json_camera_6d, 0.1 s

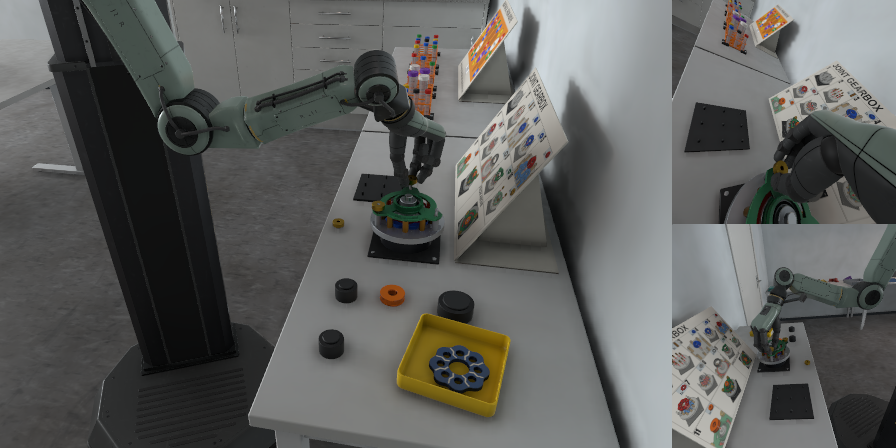R 154 -99 1039, 2 84 54, 77 -36 53, 17, tips 19 37 148, 31 73 150, 8 74 150, -13 52 68. Base. Camera 603, -2 -84 -54
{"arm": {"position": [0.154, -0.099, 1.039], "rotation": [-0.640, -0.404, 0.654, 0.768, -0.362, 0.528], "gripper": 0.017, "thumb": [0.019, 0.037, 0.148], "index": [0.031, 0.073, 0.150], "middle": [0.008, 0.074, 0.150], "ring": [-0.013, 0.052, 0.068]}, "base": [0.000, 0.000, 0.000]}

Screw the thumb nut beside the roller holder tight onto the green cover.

{"arm": {"position": [0.153, -0.098, 1.040], "rotation": [-0.640, -0.404, 0.654, 0.768, -0.362, 0.528], "gripper": 0.002, "thumb": [0.020, 0.054, 0.144], "index": [0.030, 0.066, 0.147], "middle": [0.008, 0.065, 0.147], "ring": [-0.013, 0.052, 0.068]}, "base": [0.000, 0.000, 0.000]}
